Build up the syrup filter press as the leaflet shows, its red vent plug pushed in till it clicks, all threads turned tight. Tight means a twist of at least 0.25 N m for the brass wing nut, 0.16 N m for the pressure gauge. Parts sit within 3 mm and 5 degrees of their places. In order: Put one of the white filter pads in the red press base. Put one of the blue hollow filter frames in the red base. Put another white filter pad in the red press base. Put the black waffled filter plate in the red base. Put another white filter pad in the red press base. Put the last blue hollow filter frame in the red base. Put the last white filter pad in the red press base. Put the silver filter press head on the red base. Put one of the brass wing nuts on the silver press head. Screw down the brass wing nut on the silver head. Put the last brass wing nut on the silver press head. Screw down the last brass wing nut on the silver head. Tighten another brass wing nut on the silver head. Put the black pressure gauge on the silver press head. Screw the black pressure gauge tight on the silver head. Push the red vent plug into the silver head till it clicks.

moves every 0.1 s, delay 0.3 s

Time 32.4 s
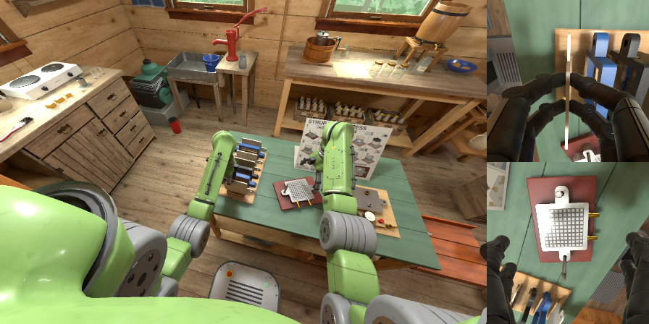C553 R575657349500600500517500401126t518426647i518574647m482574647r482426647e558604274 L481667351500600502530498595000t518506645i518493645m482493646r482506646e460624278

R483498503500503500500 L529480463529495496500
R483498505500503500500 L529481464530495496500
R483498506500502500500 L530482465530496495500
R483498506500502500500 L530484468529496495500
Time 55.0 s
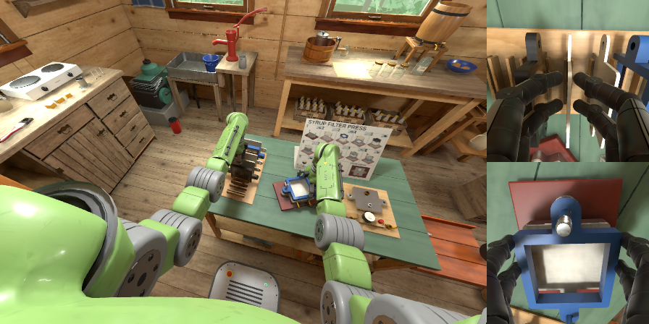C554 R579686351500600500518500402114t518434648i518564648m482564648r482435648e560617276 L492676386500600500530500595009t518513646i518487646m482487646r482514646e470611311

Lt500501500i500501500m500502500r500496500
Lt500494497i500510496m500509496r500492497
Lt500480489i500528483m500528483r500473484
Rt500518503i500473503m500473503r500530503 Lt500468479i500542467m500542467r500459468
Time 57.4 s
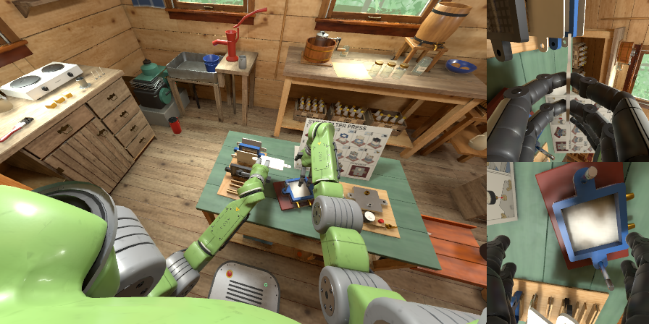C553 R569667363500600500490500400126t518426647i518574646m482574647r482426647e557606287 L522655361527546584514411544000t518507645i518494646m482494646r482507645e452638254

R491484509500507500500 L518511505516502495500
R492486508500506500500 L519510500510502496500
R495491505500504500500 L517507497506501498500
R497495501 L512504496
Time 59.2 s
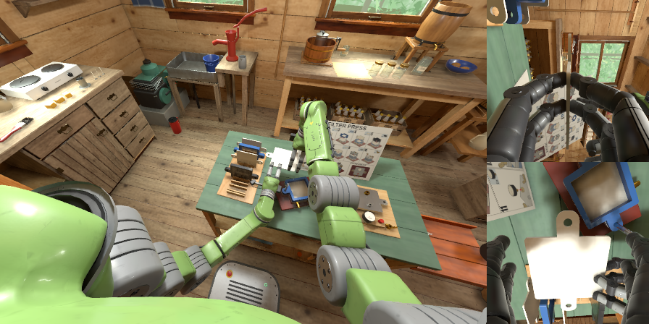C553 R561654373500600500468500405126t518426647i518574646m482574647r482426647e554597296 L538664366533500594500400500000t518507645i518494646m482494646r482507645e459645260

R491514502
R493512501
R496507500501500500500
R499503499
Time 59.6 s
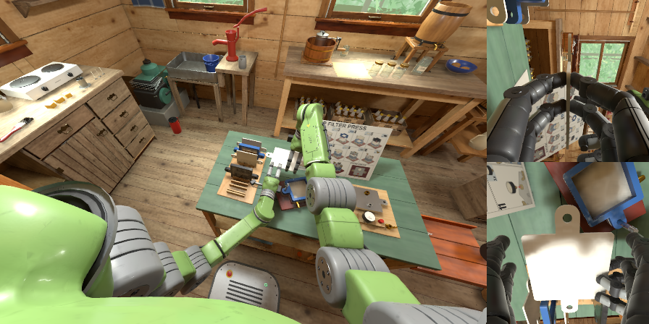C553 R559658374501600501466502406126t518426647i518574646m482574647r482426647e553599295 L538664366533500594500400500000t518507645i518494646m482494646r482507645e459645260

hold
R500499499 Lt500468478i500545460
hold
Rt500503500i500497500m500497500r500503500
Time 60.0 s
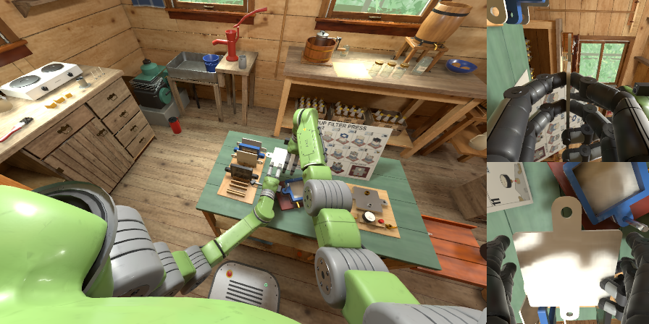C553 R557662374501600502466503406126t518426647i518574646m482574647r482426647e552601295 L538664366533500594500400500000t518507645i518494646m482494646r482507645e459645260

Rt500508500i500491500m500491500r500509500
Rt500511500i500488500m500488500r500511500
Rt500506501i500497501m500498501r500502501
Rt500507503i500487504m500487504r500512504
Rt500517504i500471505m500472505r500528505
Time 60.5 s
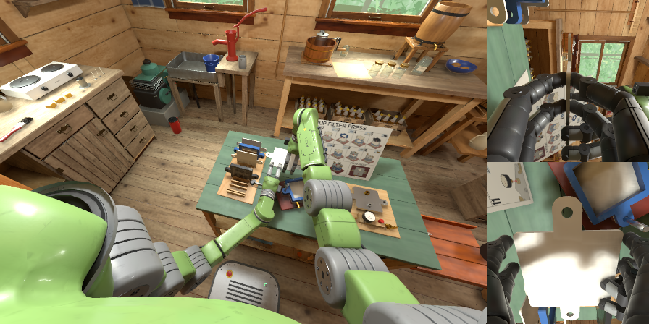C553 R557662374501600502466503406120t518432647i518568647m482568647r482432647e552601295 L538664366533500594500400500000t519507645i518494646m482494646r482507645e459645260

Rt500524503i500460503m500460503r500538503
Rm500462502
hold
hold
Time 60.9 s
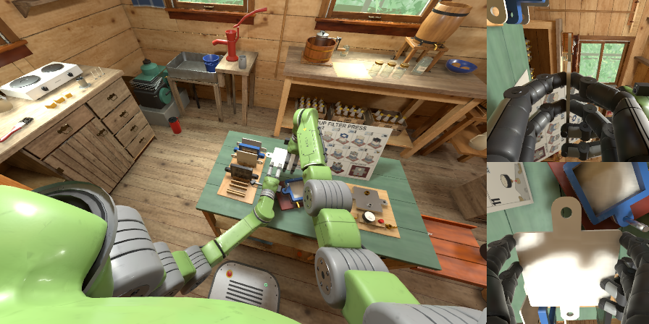C553 R557662374501600502466503406114t518435648i518565648m482565648r482435649e552601295 L538664366533500594501400500000t519507645i518494646m482494646r482507645e459645260

hold
hold
R500499498
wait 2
Lt500475485i500537473m500536474r500465476
Lt500491496i500515493m500514493r500486494
Lt500501500i500500501m500500501r500500501
Lt500501500i500499500m500499500r500501500
Lt500501499i500499499m500499499r500501499
L500499499t500501499i500498499m500499499r500501499
Lt500505500i500493500m500493500r500505500
Lt500512501i500487500m500487500r500511501
Lt500509501i500490500r500509501
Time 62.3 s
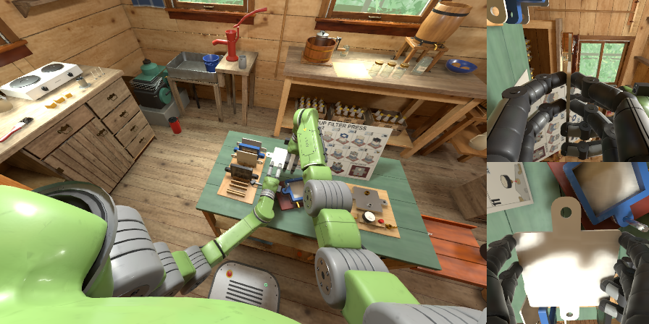C553 R557662374501600503466503406114t519435648i518564648m482565648r482435648e552601295 L538664366533500594500400500002t519510646i518492647m482492646r482510646e459645260

Lm500493500
hold
hold
R500499498 L499499498
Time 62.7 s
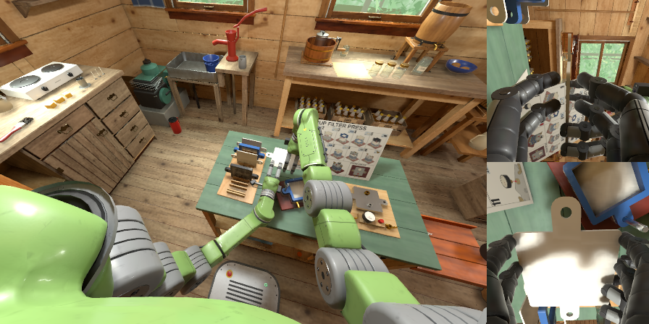C553 R557662374501600502466503406114t519435648i518564648m482565648r482435649e552601295 L538664366533500594500400500021t519519646i518482646m482482646r482518646e459645260

L498499497
R501499499 L497499496
L492499491
R501499498 L485499486498500501500
R506500494500499500500 L476498485491500503500
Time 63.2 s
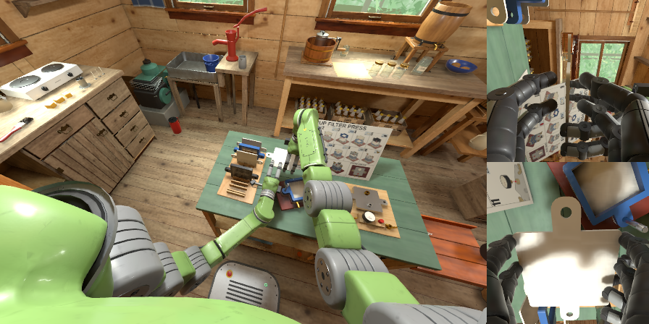C553 R557662374501600503466503406114t519435648i518564648m482565648r482435649e552601295 L537664366533500594500400500024t519520646i518480646m482480646r482520647e458645259

R512500491500497500500 L469497485483499505500
R515502486500494500500 L468496487479499506500
R516504484500491500500 L470497490478500507500
R518507481499488500500 L470497492476500508500
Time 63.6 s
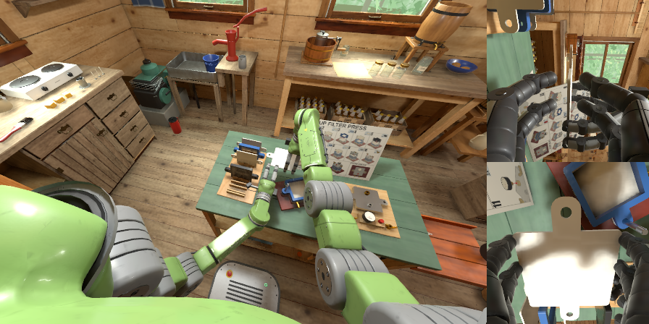C553 R558662373501600502467503406114t519435648i518564648m482565648r482435649e553602294 L531664361533507594503400507024t519520646i518480646m482480646r482520647e452645254

R521508477499484500500 L466498491472500509500
R524510472499481500500 L463499492469500510500
R523510471498480500500 L465499498467500511500
R521509473498482500500 L469501509467500511500
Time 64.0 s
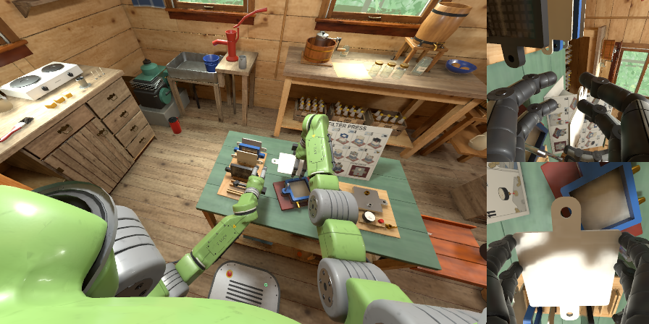C553 R566664367501600502480502402114t519435648i518564648m482565648r482435649e556605289 L517663357529541587512409539024t519520646i518480646m482480646r482520647e445639247

R517508479499485500500 L473504524467500511500
R512506486499490500500 L476506535467499512500e533479581
R505503493499495500500 L477505539467499512500e528472590
Re500500500 L479504537470499511500e522463585
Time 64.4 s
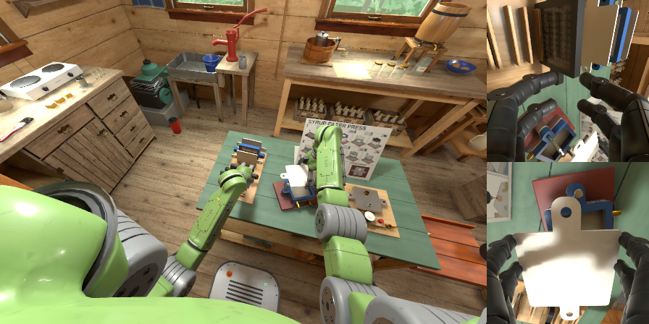C553 R575668356500600501508501400114t519435648i518564648m482565648r482435649e559609280 L502665357521579558524438575024t519520646i518480646m482480646r482520647e453634255

L483503528477499509500
L487501517484499506500
L493499506492500503500
hold
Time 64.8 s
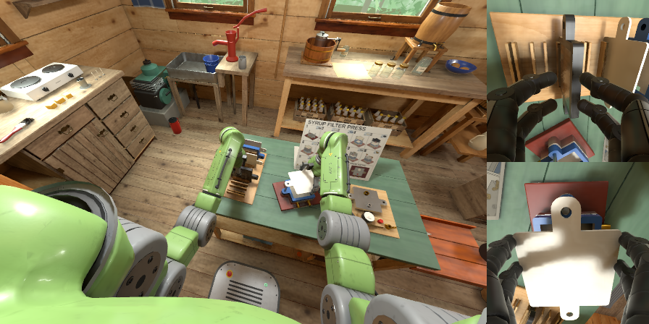C553 R578671351500600500518500402114t519435648i518564648m482565648r482435649e560611276 L492670371506599515530484594024t519520646i518480646m482480646r482520647e464623289

R500498498
Rt500524503i500464502m500464502r500537502
hold
hold
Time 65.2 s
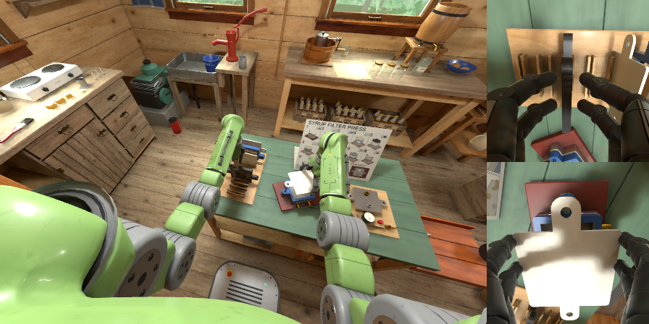C554 R578671351500600500518500402114t519435648i518564648m482565648r482435649e560611275 L488670375500600499531501595024t519520646i518480646m482480646r482520647e467616301

R500500500
L500500499
hold
hold
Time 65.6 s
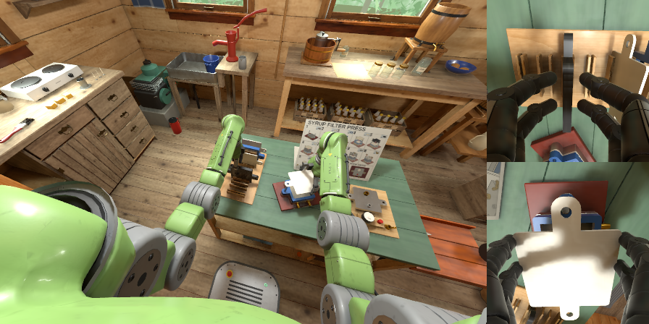C553 R578671351500600500518500402114t519435648i518564648m482565648r482435649e560611276 L488670375500600500531500595024t519520646i518480646m482480646r482520647e467616301

hold
hold
R500501500 L500500499
R500503499 L500502499500499500500
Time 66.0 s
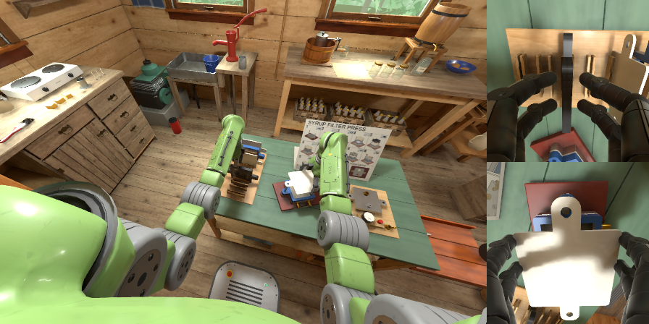C553 R578671352500600500518500402114t519435648i518564648m482565648r482435649e560611276 L489670375500600500531500595024t519520646i518480646m482480646r482520647e467616301

R500504498501500500500 L499503498
R499504498 L499504498
R499504499 L499505498
R500504500 L500505499
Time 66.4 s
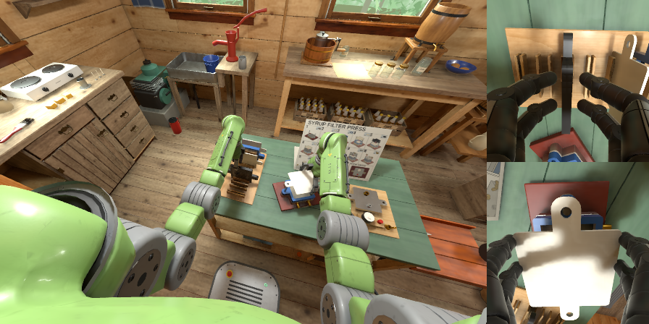C553 R579672352500600500518500402114t519435648i518564648m482565648r482435649e560611276 L489671375500600500530500595024t519520646i518480646m482480646r482520647e467617301

R500505499 L500505499
R499505499 L500504499
R499505499 L500504499
R500504499 L499505498
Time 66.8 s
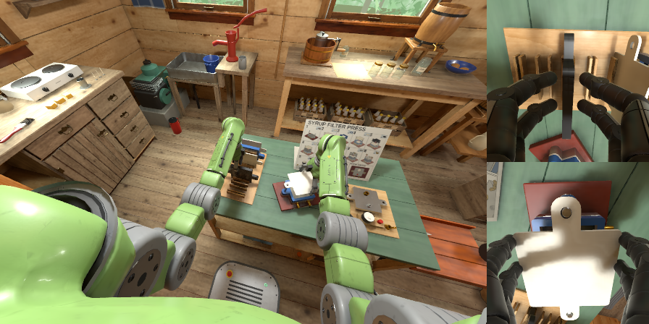C553 R579674352500600501518501402114t519435648i518564648m482565648r482435649e560613276 L488674375500600500530500595024t519520646i518480646m482480646r482520647e467618301

R500504499 L499505498
R500505498 L499504499
L500502500
hold
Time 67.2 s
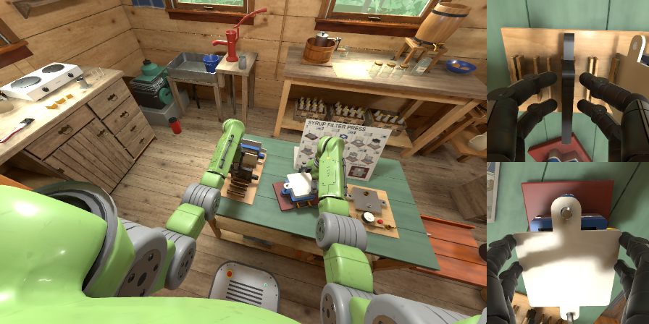C553 R579677352500600501518501402114t519435648i518564648m482565648r482435649e560614276 L488676375500600500530500595024t519520646i518480646m482480646r482520647e466618301

hold
hold
hold
L500499498
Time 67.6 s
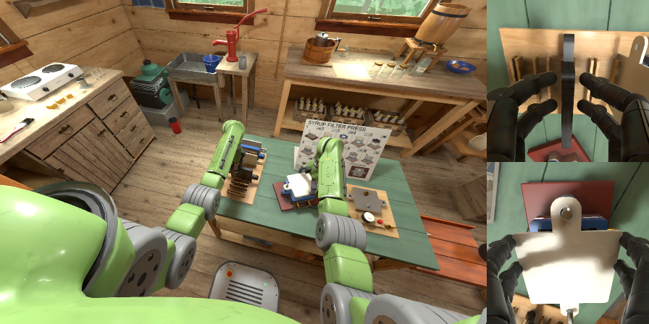C553 R579677352500600501518501402114t519435648i518564648m482565648r482435649e560614276 L489677375500600500530500595024t519520646i518480646m482480646r482520647e467619301

hold
L500499498
hold
hold
hold
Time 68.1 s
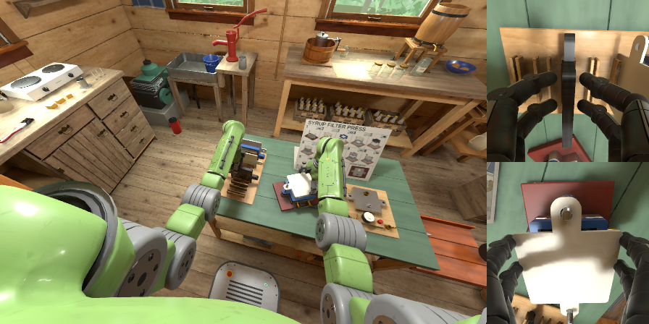C553 R579677352500600501518501402114t519435648i518564648m482565648r482435649e560614276 L489677375500600500530500595024t519520646i518480646m482480646r482520647e467619301

R500502497499500504500
R501502496498500507500
hold
R501500499
R500499500500500501500
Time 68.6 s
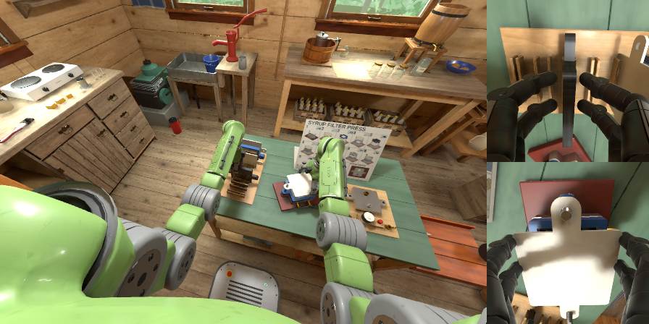C553 R579678351497600500518501402114t519434648i518564648m482564648r482435648e560614276 L489677375500600500530500595024t519520646i518480646m482480646r482520647e467619301

hold
R499499500
R498500501
R498500500
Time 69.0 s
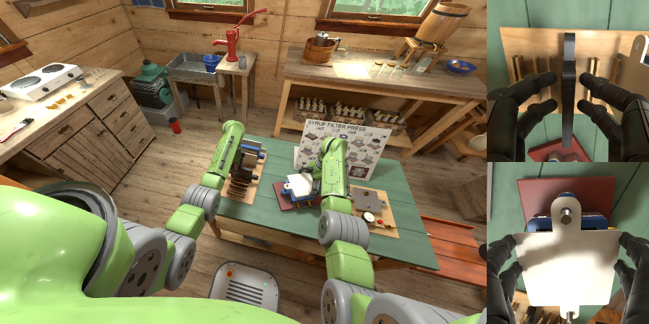C553 R579678351494600499518500402114t519435648i518564648m482565648r482435648e562613277 L488677375500600500530500595024t519520646i518480646m482480646r482520647e466619300

R498499499
R498499498
R498499497
hold
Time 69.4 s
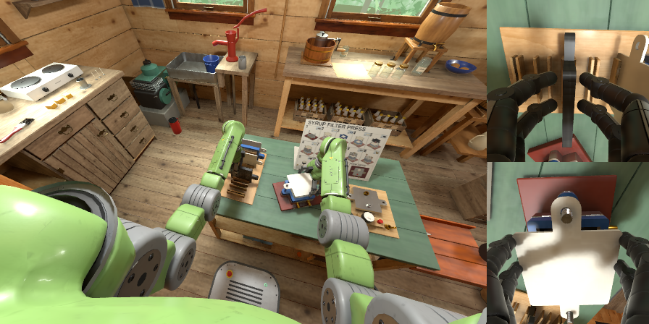C553 R578679352494600499518500402114t519435648i518564648m482565648r482435648e561613278 L488677375500600500530500595024t519520646i518480646m482480646r482520647e466619301

R499499499
hold
hold
hold
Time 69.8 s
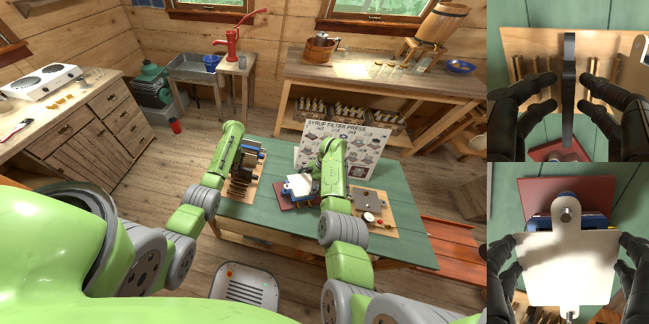C553 R578678351494600499518500402114t519435648i518564648m482565648r482435648e561614277 L488677375500600500530500595024t519520646i518480646m482480646r482520647e466619300

R499500499 Lr500499500
R499503499500500499500 L499499499t500496500i500504500m500504500r500495500
R499507499
R499513498501500498500 Lt500496500i500504500r500495500
R499518498501500497500m500465502r500538502 Lt500496500i500504500m500504500r500495500
R499518499501500497500 Lt500496500i500504500m500504500r500495500
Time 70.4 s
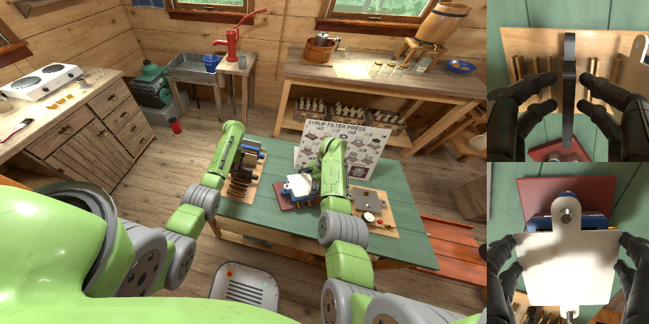C553 R578679352494600499518500402114t519435648i518564648m482565648r482435648e561614277 L488677375500600500530500595023t519519646i518480646m482480646r482519647e466619300

R499515499 Lt500496500i500504500m500504500r500495500
R499510499 Lt500495500i500499500m500504500r500499499
R499505499 Lt500493497i500510496m500510496r500488495
R499502498 Lt500480489i500530483m500529484r500470482
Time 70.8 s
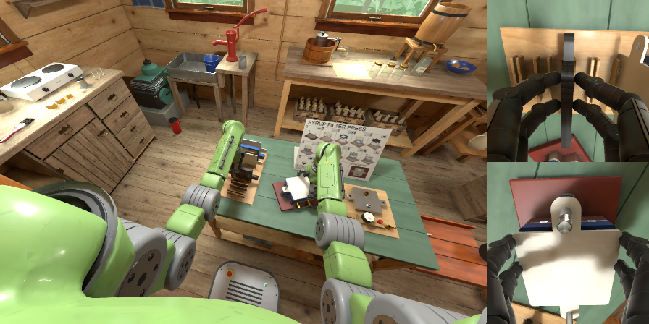C553 R579686351498600500518500402114t519435648i518564648m482565648r482435648e560617277 L488677375500600500530500595013t519514646i518485646m482485646r482513647e466619300

Lt500469479i500545468m500544468r500456467
Lt500468477i500547464m500546464r500454463
Lt500469479i500546465m500546465r500455465
hold
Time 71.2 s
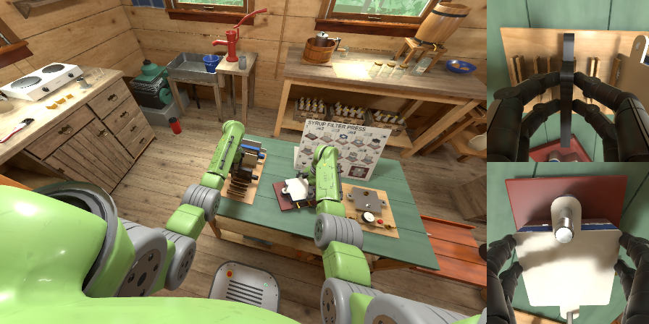C553 R578689352498600500518500402114t519435648i518564648m482565648r482435648e560618277 L488677375500600500530500595009t519511646i518486646m482486646r482511646e466619301

hold
hold
L499498499
hold
hold
hold
R500499499
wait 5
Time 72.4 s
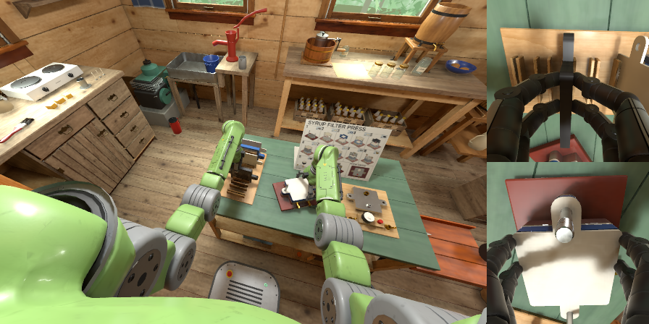C553 R579689352498600500517500402114t519435648i518564648m482565648r482435648e560618277 L488677375500600500530500595007t519510645i518487645m482487646r482510645e466619300

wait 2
R499500499t500517503i500475503m500475503r500527503 L500493499
R499501499t500505501i500493502m500493502r500508502 L500486499
Rt500499500i500501500m500501500r500499500 L500479499
Rt500499500i500501500m500501500r500499500 L503474498502500500500
R500499498t500498500i500501500m500501500r500498500 L514476494509499498500
R500496498t500498501i500501501m500501501r500498501 L526482488516498496500
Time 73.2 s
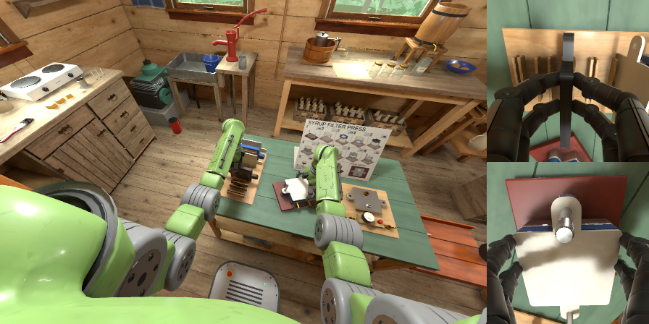C553 R578689352498600500518500402115t519434648i518565648m482565648r482435648e560618277 L488674375500600500530500595007t519510645i518487645m482487645r482510645e466618300

R499492499t500494499i500504500m500503500r500497500 L537488484522498495500
R498489499i500505499m500504499r500497499 L542491482527498494500m500546464r500456466
R497486499500501499500m500504499r500497499 L537494481529498493500
R495483501i500503499r500497499 L528497482529498492500
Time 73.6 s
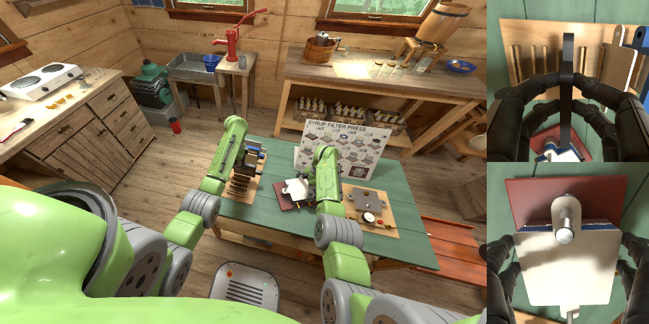C554 R578689351498600500518500402120t519431648i518568648m482568648r482432648e560618276 L494665372502599513528487595007t519510645i518487645m482487645r482510645e467619293

R488480504500504500500m500502499r500497499 L519500482529498493500
R481478506500506500500 L513502483530498493500
R477477508500507500500m500501500 L510503483530498493500
R477477508499508500500m500501500 L510503483530499493500
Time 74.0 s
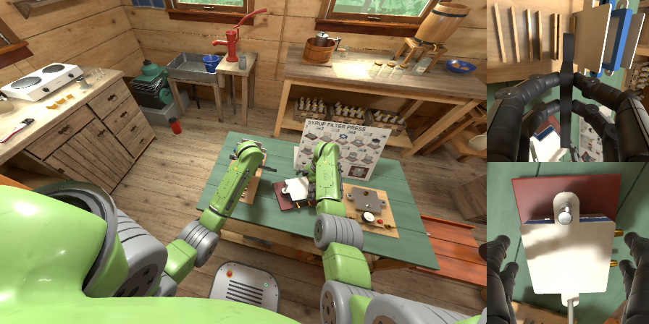C553 R577683352499600500517500401126t519427647i518572647m482573647r482428648e559616277 L510662367510585552522447582007t519510645i518487645m482487645r482510645e463631272

R476476508499509500500 L511504483531499493500
R476477508500508500500 L512505484531498493500
R476477509500508499500 L513505484530498493500
R476477508500508500500 L514505485527499493500
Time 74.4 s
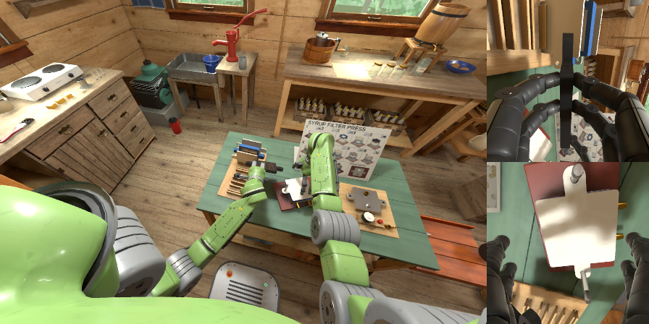C553 R569674356499600500506500400126t519426647i518574647m482574647r482426647e557613279 L516662361515553584513415551007t519510645i518487645m482487645r482510645e452638254

R478479507500507500500 L517505488520500495500
R481482506500507500500 L519504491513500497500
R484485505500506500500 L516503494
R488488503500504500500 L511503497502500499500
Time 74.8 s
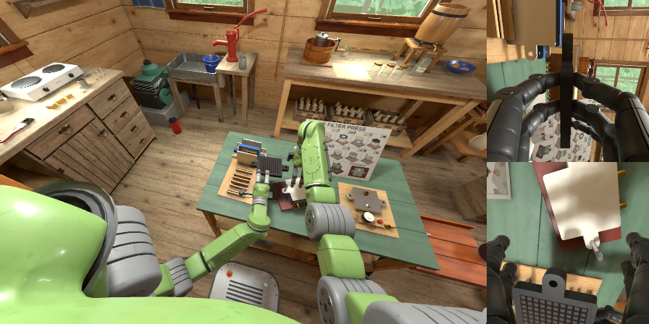C553 R558664360500600500493500400126t519426647i518574647m482574647r482426647e552609283 L522663354515512598503401512007t519510645i518487645m482487645r482510645e448643252

R493492501 L506501499
hold
hold
hold
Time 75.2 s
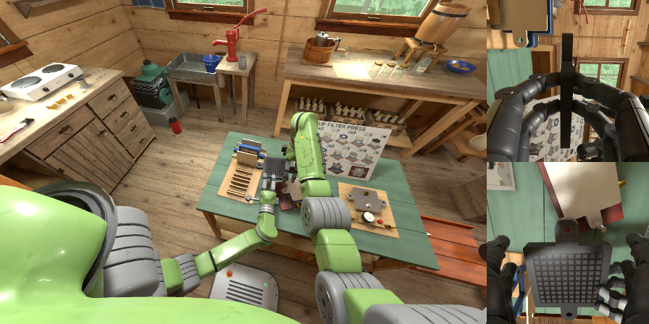C553 R551657362500600500485500401126t519426647i518574647m482574647r482426647e549605285 L528665352515500599500400500007t519510645i518487645m482487645r482510645e453644255

hold
hold
R500499497 L500500499
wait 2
Lr500456467
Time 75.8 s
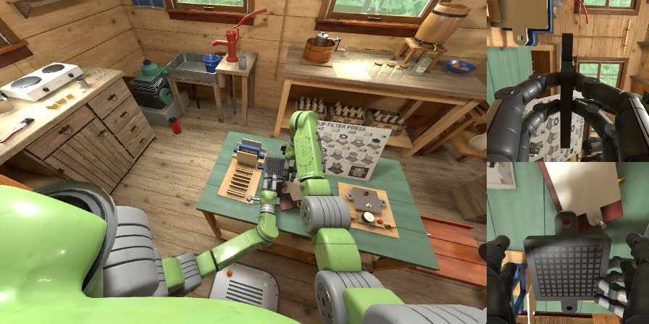C553 R550657362500600500484500401126t519426647i518574647m482574647r482426647e549605286 L529665352516500599500400500007t519510645i518487645m482487645r482510645e453644255

hold
R499500499
R496503500499500500500
R493507502
R491511502499500501500
